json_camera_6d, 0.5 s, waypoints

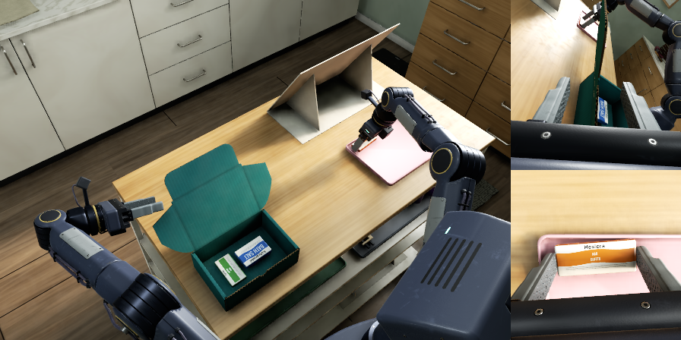R 356 -96 1427, -18 45 87, 75 -51 42, 86. L -241 81 1051, 87 -22 45, 48 13 -87, 56. Base. Camera 1928, 0 -63 -77
{"right": {"position": [0.356, -0.096, 1.427], "rotation": [-0.635, -0.732, 0.248, 0.751, -0.510, 0.419], "gripper": 0.086}, "left": {"position": [-0.241, 0.081, 1.051], "rotation": [-0.133, -0.968, -0.212, 0.477, 0.125, -0.870], "gripper": 0.056}, "base": [0.000, 0.000, 0.000]}

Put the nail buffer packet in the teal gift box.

{"right": {"position": [0.368, -0.090, 1.354], "rotation": [-0.642, -0.729, 0.240, 0.745, -0.517, 0.422], "gripper": 0.077}, "left": {"position": [-0.242, 0.081, 1.051], "rotation": [-0.133, -0.968, -0.212, 0.477, 0.125, -0.870], "gripper": 0.056}, "base": [0.000, -0.001, 0.000]}
